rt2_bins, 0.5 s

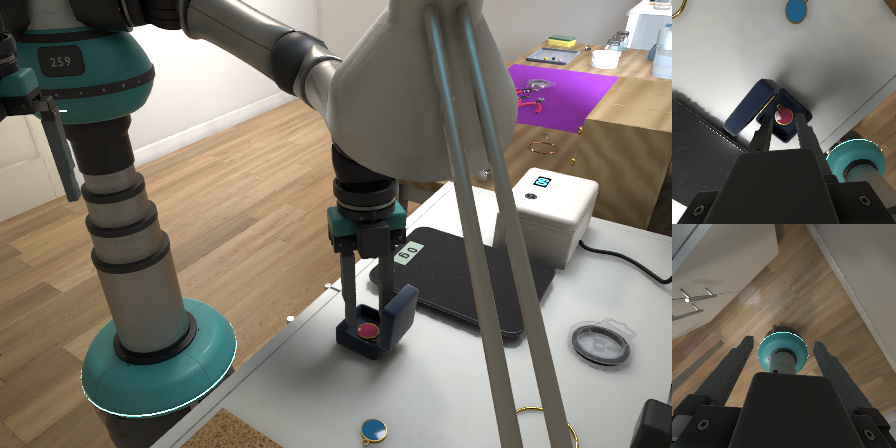R 400 30 188, 0 0 -100, 0 -100 0, 80. L 514 404 41, 9 0 -100, 3 -100 0, 30. Camera 978 299 457, -84 13 -52, 17 99 -3

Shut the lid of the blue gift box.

0 128 128 128 128 128 128 0 132 132 176 134 105 193 159
